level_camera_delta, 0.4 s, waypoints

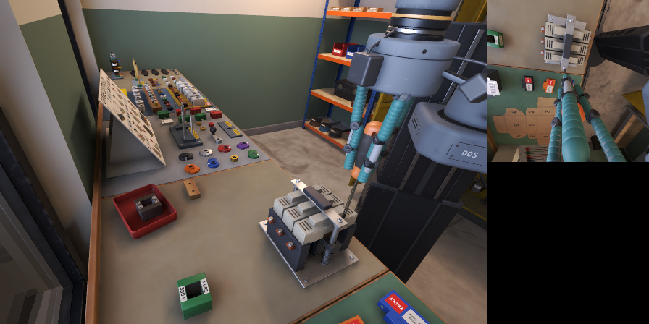R 213 219 340, 0 100 2, 21 -2 98, 28. Base. Camera 1345, 2 54 84, 100 -4 0

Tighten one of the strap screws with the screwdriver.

R498500500501387500491 B500500500
